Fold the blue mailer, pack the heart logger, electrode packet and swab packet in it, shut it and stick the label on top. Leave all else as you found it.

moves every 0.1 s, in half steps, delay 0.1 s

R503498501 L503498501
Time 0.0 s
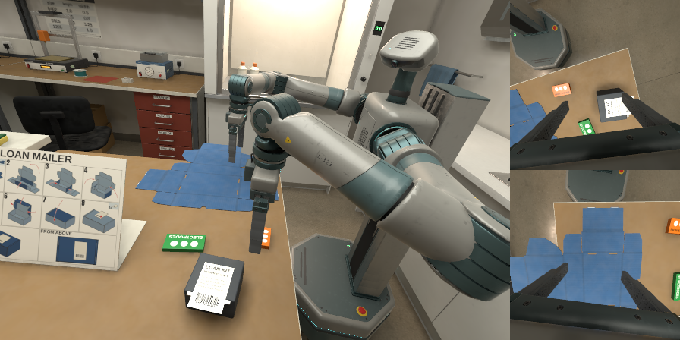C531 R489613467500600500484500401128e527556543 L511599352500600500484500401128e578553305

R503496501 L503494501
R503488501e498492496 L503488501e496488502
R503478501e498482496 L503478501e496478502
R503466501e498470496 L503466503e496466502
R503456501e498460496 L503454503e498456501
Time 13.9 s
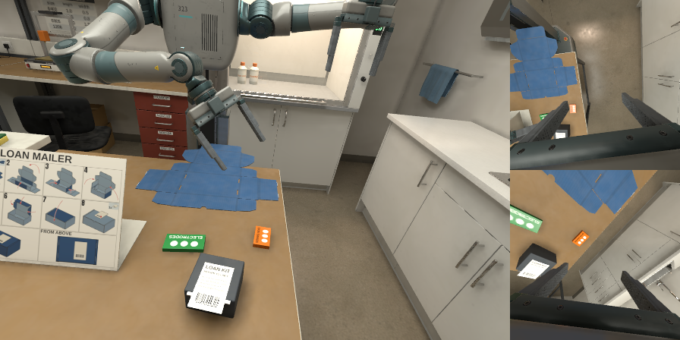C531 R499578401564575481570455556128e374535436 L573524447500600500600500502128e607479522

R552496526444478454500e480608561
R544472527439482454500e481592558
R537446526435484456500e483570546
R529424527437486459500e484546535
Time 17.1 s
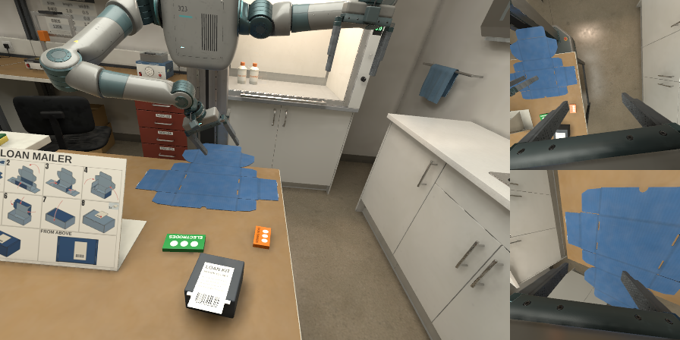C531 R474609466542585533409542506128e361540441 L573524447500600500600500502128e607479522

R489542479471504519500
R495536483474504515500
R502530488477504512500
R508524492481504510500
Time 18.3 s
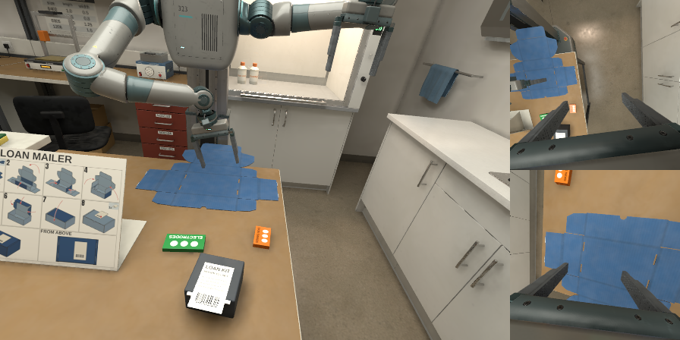C531 R475623460526597501403526501128e376543440 L573524447500600500600500502128e607479522

hold
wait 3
R496498502
R495496504
hold
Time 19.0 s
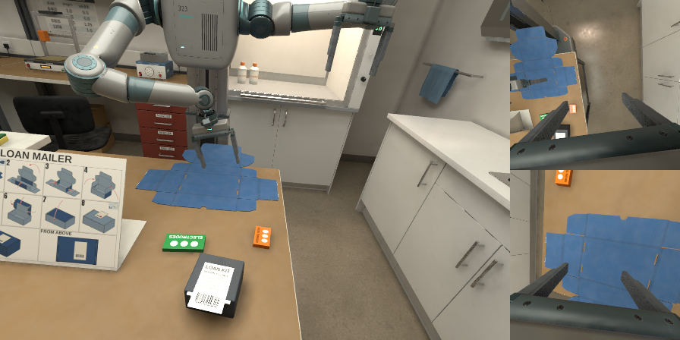C531 R475623460526597500403526501128e376543440 L573524447500600500600500502128e607479522

hold
R498498501
hold
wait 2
L498502501
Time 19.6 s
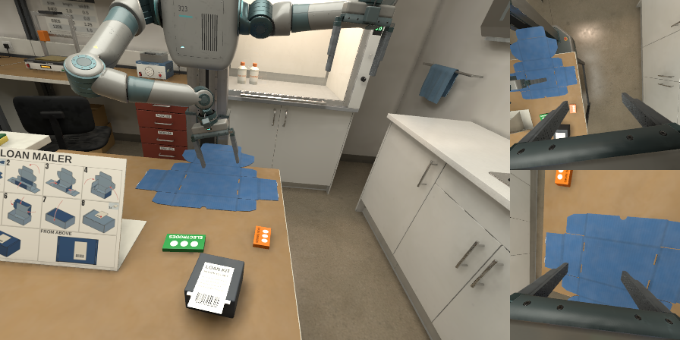C531 R475623460526597500403526501128e376543440 L573524447500600500600500502128e607479522

L502508499499502498500
L504518498498502496500
L507528497498504494500
L511538495497506493500
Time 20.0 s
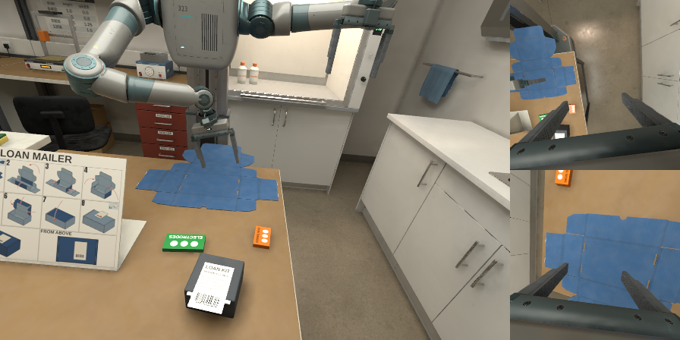C531 R475623460526597500403526501128e376543440 L574526447501600500600499501128e607479522

L515548494496508491500
L517558493495508489500
L519568494495510487500
L519576494495514487500
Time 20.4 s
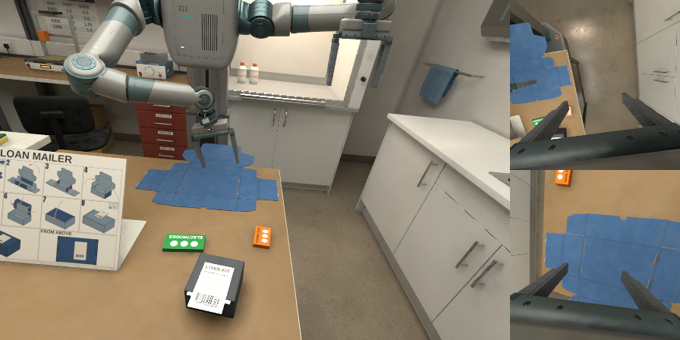C531 R475623460526597500403526501128e376543440 L577535445506600498600494497128e608482523

L522582495494516485500
L523588497494520485500
L522594500493522483500
L520598500492526482500
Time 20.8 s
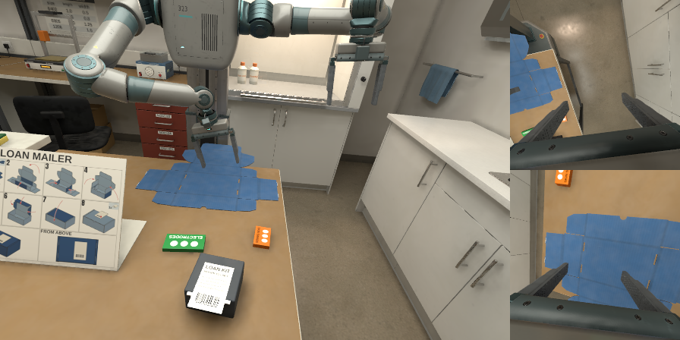C531 R475623460526597500403526501128e376543440 L581549444514599494598486488128e608487524

L516598502492530482500
L512598502490534481500
L507594501488536481500
L500588496484538483500
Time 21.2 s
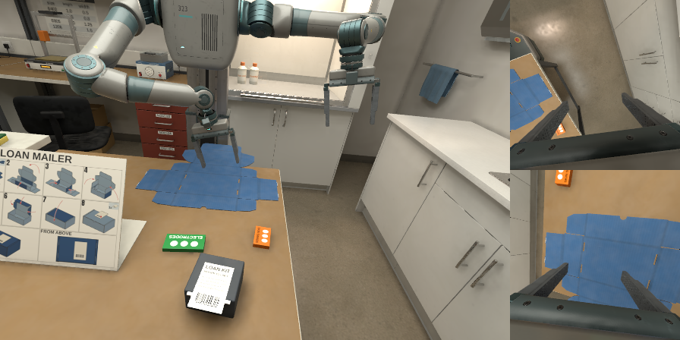C531 R475623460526597500403526501128e376543440 L584566444523596487593474472128e609492527

L495578489480540484500
L489564479476542484500
L481548467471542484500
L473530451466542486500
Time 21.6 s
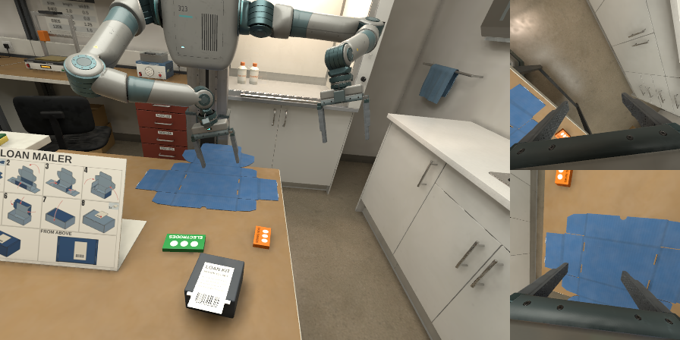C531 R475623460526597500403526501128e376543440 L584579441527592470581462456128e609496531

L464512435462544488500
L453490420457546490500
L440470410453548492500
L426454403449548493500
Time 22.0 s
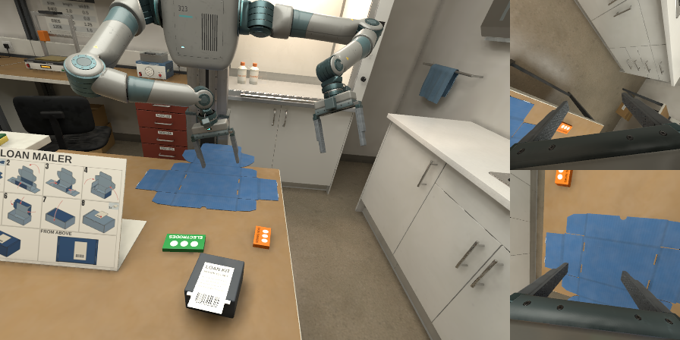C531 R475623460526597500403526501128e376543440 L578581430523581446566446447128e609498532

L411440403448552496500
L394432408449556498500
L377428422454560500500
L364434441459564500500
